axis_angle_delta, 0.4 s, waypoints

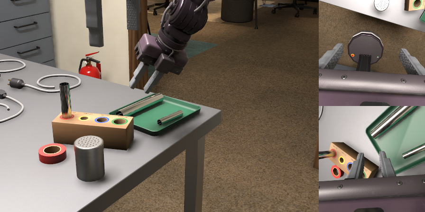R 600 -313 113, 54 3 -84, -64 -64 -43, 29. L 511 -48 311, 0 0 -100, 0 -100 0, 110. Camera 154 575 482, 38 -84 -39, -91 -41 0

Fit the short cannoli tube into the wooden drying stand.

right position: -4.2 -7.0 -0.4; rotation: 0.65 0.47 -0.59 37.3
left position: 0.0 0.0 0.0; rotation: -0.23 -0.97 -0.08 0.1
